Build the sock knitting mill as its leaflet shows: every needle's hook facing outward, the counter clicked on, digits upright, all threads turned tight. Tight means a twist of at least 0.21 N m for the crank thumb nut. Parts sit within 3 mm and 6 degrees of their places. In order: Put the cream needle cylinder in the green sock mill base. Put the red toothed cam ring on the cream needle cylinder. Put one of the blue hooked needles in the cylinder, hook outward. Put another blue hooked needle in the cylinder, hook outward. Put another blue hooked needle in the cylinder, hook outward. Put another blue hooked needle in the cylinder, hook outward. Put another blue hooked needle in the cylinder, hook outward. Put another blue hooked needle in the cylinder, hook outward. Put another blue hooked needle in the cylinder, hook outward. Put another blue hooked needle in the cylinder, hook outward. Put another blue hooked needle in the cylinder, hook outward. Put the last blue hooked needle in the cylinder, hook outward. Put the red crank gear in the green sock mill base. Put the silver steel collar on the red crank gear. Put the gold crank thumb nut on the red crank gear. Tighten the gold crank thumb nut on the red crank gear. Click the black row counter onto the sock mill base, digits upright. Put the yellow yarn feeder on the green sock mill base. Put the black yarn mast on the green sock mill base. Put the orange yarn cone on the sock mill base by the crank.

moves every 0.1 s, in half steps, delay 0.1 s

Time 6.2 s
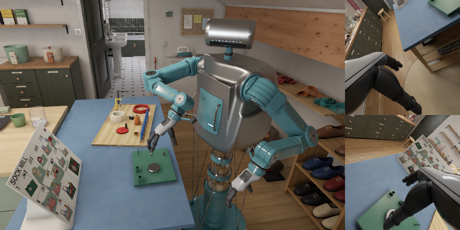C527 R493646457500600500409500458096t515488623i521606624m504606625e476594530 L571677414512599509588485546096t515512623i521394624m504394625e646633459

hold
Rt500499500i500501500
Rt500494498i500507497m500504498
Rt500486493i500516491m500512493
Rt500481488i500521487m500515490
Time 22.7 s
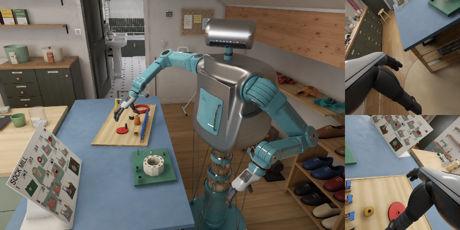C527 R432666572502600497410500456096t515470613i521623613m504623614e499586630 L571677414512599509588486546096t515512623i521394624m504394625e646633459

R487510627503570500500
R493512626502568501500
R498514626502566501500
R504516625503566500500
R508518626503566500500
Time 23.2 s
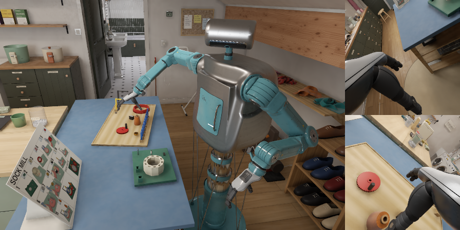C527 R430669602500600498401500511096t515470613i521623613m504623614e508583635 L571677414512599509588486546096t515512623i521394624m504394625e646633459

R512520624503566500500
R518522623503564500500
R523526620501562498500
R529528619501560498500
R532534611502556501500
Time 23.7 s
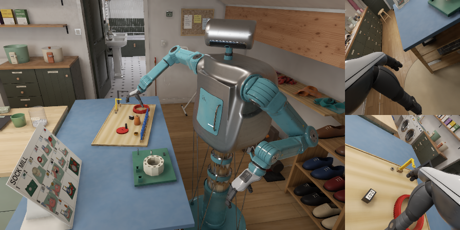C527 R436676639500600499428501569096t515470613i521623613m504623614e510583636 L571677414512599509588485546096t515512623i521394624m504394625e646633459

R532538599503548500500
R524538570501534498500
R515534539501520498500
R508522516
R503508505502502501500
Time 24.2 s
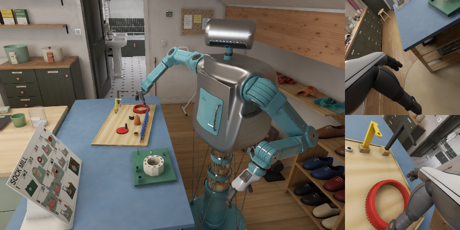C527 R441685655500600499450501586096t515470613i521623613m504623614e506585634 L571677414512599509588485546096t515512623i521394624m504394625e646633459

R500500500
hold
R498502499
R498512496
R498524493t500503501i500497502m500498502
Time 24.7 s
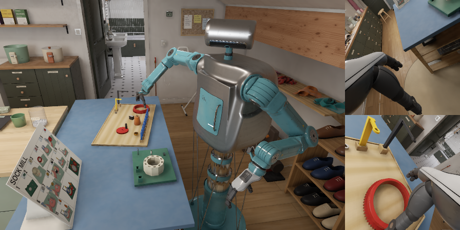C527 R441686655500600500450500586096t515470613i521623613m504623614e505586634 L571677414512599509588485546096t515512623i521394624m504394625e646633459

R498530496t500505503i500495504m500496504
R498528499i500495504
R500518500i500495504m500495504
Ri500494504m500494504
Rt500501501i500494504m500494504
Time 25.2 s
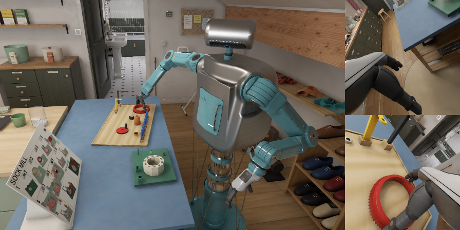C527 R441692654500600500450500586096t515475616i521617618m504618619e502589632 L571677414512599509588485546096t515512623i521394624m504394625e646633459

Rt500502501i500493504m500494503
Rt500504502i500498500m500494503
Rt500505502i500499500m500494503
Rt500502501i500494502m500499500
Rt500509503i500489505m501497500
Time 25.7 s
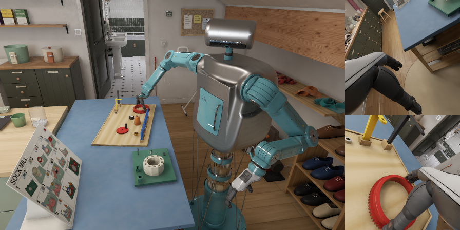C527 R441691654500600500450500586096t515478618i521613620m504611623e502589632 L571677414512599509588485546096t515512623i521394624m504394625e646633459

Rt500515504i500484505m501494500
Rt501517505i499484505m500493501
Rm500493501
R500500500i499484505
R500488500
R500478500
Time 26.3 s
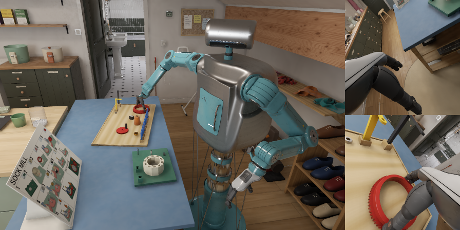C527 R441691654500600500449500586096t516480619i521612621m504611623e503588632 L571677414512599509588485546096t515512623i521394624m504394625e646633459

R500472500
R500474500
R499482502t498515504i499483505m501493501
hold
hold
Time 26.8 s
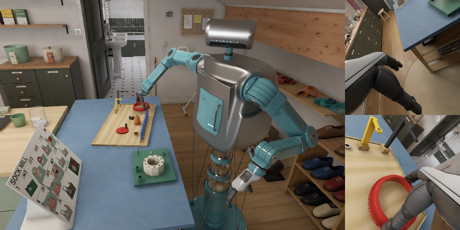C527 R441685654500600500450500586096t516480619i521612621m504611623e505586634 L571677414512599509588485546096t515512623i521394624m504394625e646633459

hold
R501478496501498498500
R503452487501494498500
R510432462500480500500
R515422435497464500500
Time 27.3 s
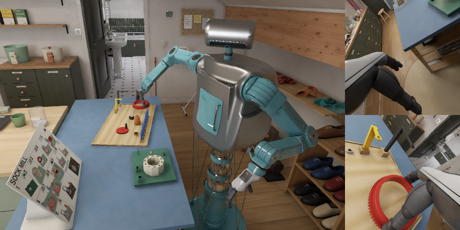C527 R442677650500600501444500583096t515480619i521612621m504611623e511581637 L571677414512599509588485546096t515512623i521394624m504394625e646633459

R518428412497450500500
R523440396500442500500
R524454384498438499500e547478511
R525464380498434499500
R526472378497432500500t499514504m501492501
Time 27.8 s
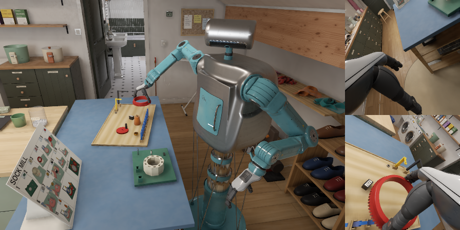C527 R448661620500600500407500538096t515480619i521612621m504611623e525574641 L571677414512599509588485546096t515512623i521394624m504394625e646633459

R526478378498432499500
R526484376498432499500
R526488376497430498500
R526490376497430498500
R527492374498432499500
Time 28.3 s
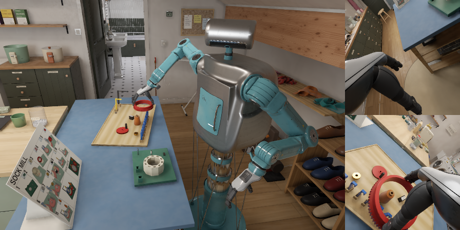C527 R455657590501600500402501482096t515480619i522611621m504611622e523572640 L571677414512599509588485546096t515512623i521394624m504394625e646633459

R527496374497432500500
R526498376496432499500
R526500376497432498500
R526502376498432499500
R526504376500430500500
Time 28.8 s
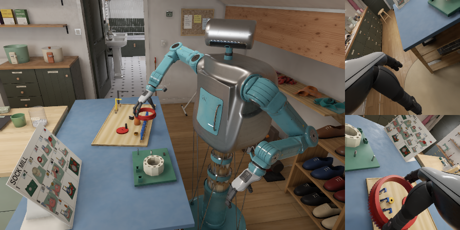C527 R462657557502600499432501427096t515480619i522611621m504611622e507580635 L571677414512599509588485546096t515512623i521394624m504394625e646633459

R526506378498430499500
R526506378498432499500e418564436
R526508376497432500500e415558421
R525510377499432502500e416552406
R526514378500432500500
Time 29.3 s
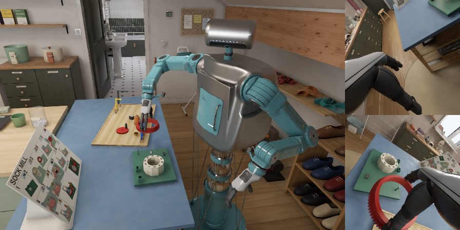C527 R469659521503600500495501400096t515480619i522611621m504611622e485597616 L571677414512599509588485546096t515512623i521394624m504394625e646633459

R526518378498432499500t499513504i499483505
R526520378498434499500
R526524378499434502500
R525528380499434502500
R525536387500438500500
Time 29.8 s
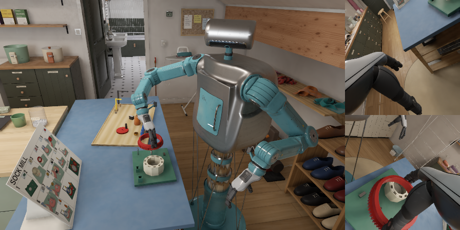C527 R476665492503600502549500413096t515479619i522611622m504610623e471609580 L571677414512599509588485546096t515512623i521394624m504394625e646633459

R523540399500444500500
R517540430499462502500
R509536459499478502500
R502522484
R501508496 L500500500
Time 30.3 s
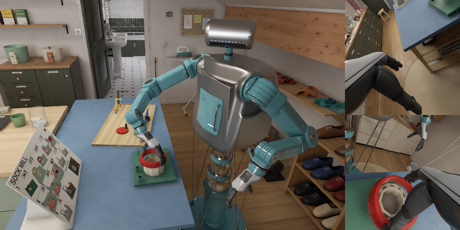C527 R480675475503600503574500432096t515479619i522611622m504610623e473614555 L571677414512599509588485546096t515512623i521394624m504394625e646633459

hold
hold
hold
R500500503
R502500504501500498500t500513504i498484505
R502504504
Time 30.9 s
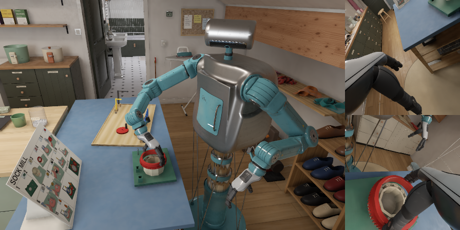C527 R480675475503600503573500432096t515479619i522611622m504610623e473615556 L571677414512599509588485546096t515512623i521394624m504394625e646633459

R500508500
R500510500e500498497
R500510500
R500510500
R500512500
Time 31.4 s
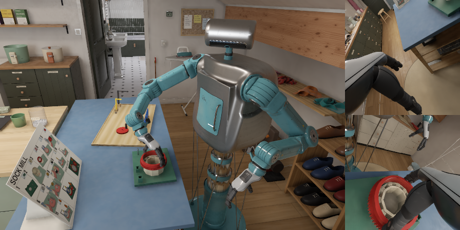C527 R480678476503600504573500432096t515479619i521611622m504610623e474615555 L571677414512599509588485546096t515512623i521394624m504394625e646633459

R500512500
R500512500
R500510500
R500510500
R500512500
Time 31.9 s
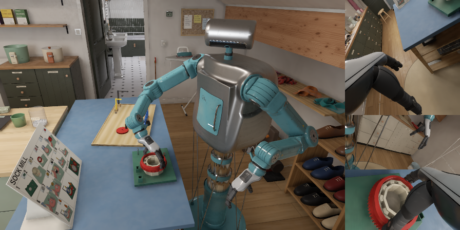C527 R480680476503600503573500432096t515479619i521611622m504610623e475616555 L571677414512599509588485546096t515512623i521394624m504394625e646633459

R500512500
R500510500
R500510500
R500510500
R500510500
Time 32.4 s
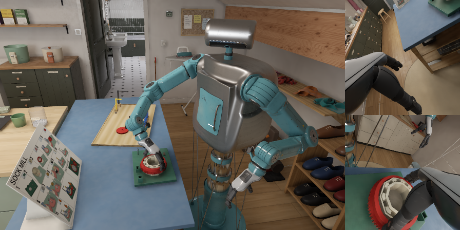C527 R480684476503600504573500432096t515479619i521611622m504610623e476618554 L571677414512599509588485546096t515512623i521394624m504394625e646633459

R500512500
R500512500
R500510500
R500510500
R500510500
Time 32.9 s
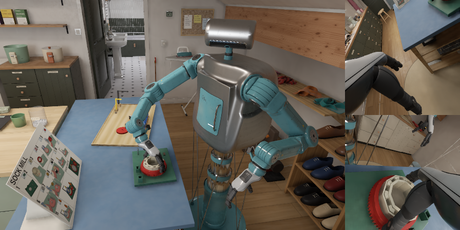C527 R480687476503600504573500432096t515479619i521611622m504610623e477619553 L571677414512599509588485546096t515512623i521394624m504394625e646633459

R500512500
R500512500
hold
R500500500
R499500502
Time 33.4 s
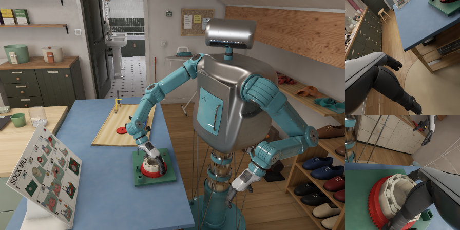C527 R480688475503600503573500432096t515479619i521611622m504610623e477620553 L571677414512599509588486546096t515512623i521394624m504394625e646633459

R499500502
hold
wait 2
R499500502t499512503i498485504m501493502
R499498502t500505502i499494502m501497501
Rt500499500i500501500m500500499
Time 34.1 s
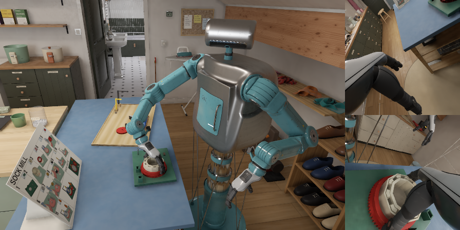C527 R480688476503600504573500432096t515479619i521612621m504611623e477620553 L571677414512599509588485546096t515512623i521394624m504394625e646633459

Rt500498499i500501500m500501499
Rt500498498i500500499m500501498
Rt500498498i500500499m500502498
Rt500497498i500505497m500504498
R496498502t497495496i500511491m500507496
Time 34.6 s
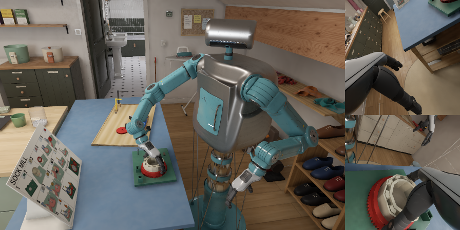C527 R480688476503600504573500432096t515475616i521616620m504615620e477620553 L571677414512599509588485546096t515512623i521394624m504394625e646633459

R498480503t500498498i500512490
R500456500i500506494
R501448498i500498500
R500452500i500495504m500501500
R500470500i500496503
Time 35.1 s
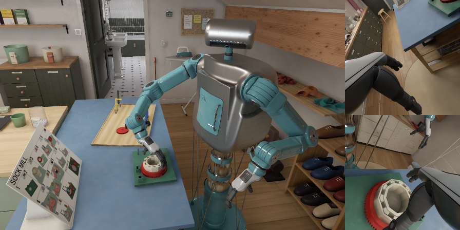C527 R480678476503600503573500432096t515474614i521621614m504619617e474616555 L571677414512599509588485546096t515512623i521394624m504394625e646633459

R500490500
hold
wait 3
R501502498
hold
hold
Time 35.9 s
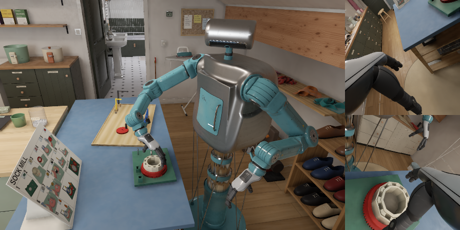C527 R480677476503600503573500432096t516474615i521620616m504620617e474616555 L571677414512599509588485546096t515512623i521394624m504394625e646633459

hold
Rt500501501i500499501m500499500
Rt500503503i498496503m500483503
Rt502507506i496491506m501446493
Rt501511507i495488507m502432471
Rt500511505i496489505m502447457
Rt499508503m502476469
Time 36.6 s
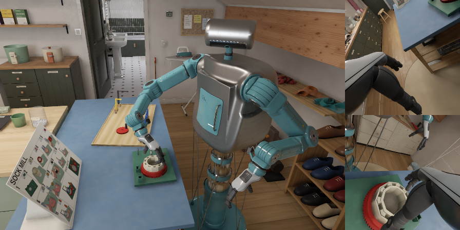C527 R480677476503600503573500432086t517482621i517610622m505557601e474616555 L571677414512599509588485546096t515512623i521394624m504394625e646633459

Rt499504501m501494487
Rm500498493
Rm500499495
hold
hold
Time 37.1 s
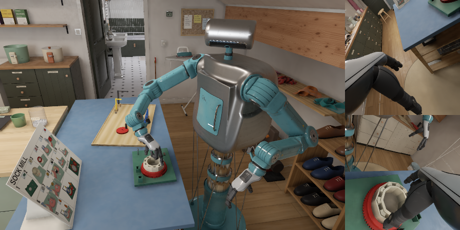C527 R480677476503600503573500432071t516488623i515605624m506544575e474616555 L571677414512599509588485546096t515512623i521394624m504394625e646633459

R490484510500504500500t500504501i500496501
R474470523499512502500t500513502i500487502
R451462546498524503500t500517502i500483502
R435464566494536505500t500515501i500486501e485474595
R426470582494544508500t500511500i500489500
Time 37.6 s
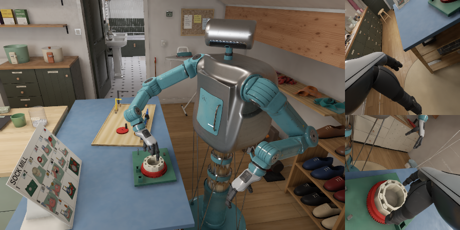C527 R472671482502600502564500423050t516502625i515591626m506543574e471612569 L571677414512599509588485546096t515512623i521394624m504394625e646633459

R427476593495548506500t500511500i500490500
R431480598497550508500t500512500i500489500
R436482602497552510500t500511500i500489500
R442484607497552510500t500509500i500488500
R448488609497554510500t500509500i500489500e542462606
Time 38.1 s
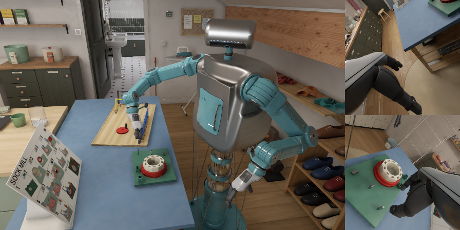C527 R452664511492600499518500402023t516520625i515572626m506543574e476605600 L571677414512599509588486546096t515512623i521394624m504394625e646633459

R454490611500556510500t500509500i500494500
R460492613501556511500t500502499i500496499
R467494617503556512500t500508498i501489497m500500498
R475494617504558511500t500501499i500498499m500501500
R480496619504558511500t500508499i500494499m500500499
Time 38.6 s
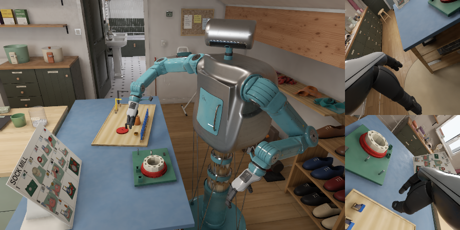C527 R442662542483598506466500406008t516529624i516560624m506543573e491594622 L571677414512599509588486546096t515512623i521394624m504394625e646633459

R486498619505558509500t501513497i501490497m500500497
R493500619507558508500t501517495i502485495
R500502620508558509500t499495502i499507502m500500502
R508506620508556509500t499489503m500500502
R515506618509556507500m500500502
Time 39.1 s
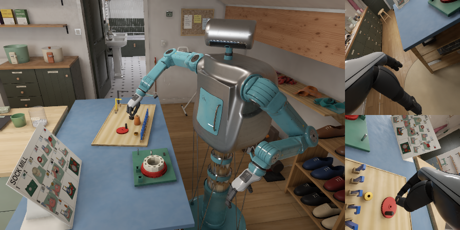C527 R440662572482596520427500432000t516536623i516557624m506543572e505583634 L571677414512599509588486546096t515512623i521394624m504394625e646633459

R520508617511556506500m500500501
R524512615509554505500
R533516614510552503500i500501500
R538518611510550503500e530486511
R542524602510546503500e525492510
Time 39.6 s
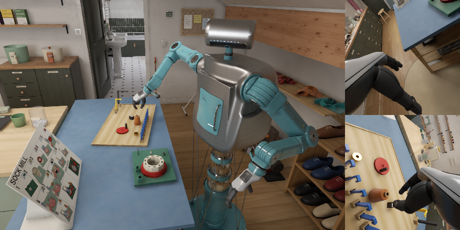C527 R449666606493593537402500480010t515529624i515564625m506544574e514575637 L571677414512599509588485546096t515512623i521394624m504394625e646633459

R541530590509540502500e512494504
R534532564506528499500
R522530537504516498500
R509520515503508500500
R502508504
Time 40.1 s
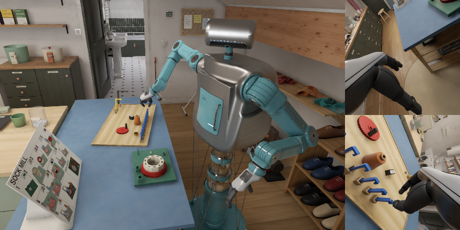C527 R456673621501591542400500502010t515529624i515564625m506544574e515575638 L571677414512599509588485546096t515512623i521394624m504394625e646633459

hold
hold
R503512500498496499500
R506524499t500503500i500497500
R503530500t500505500i500495500
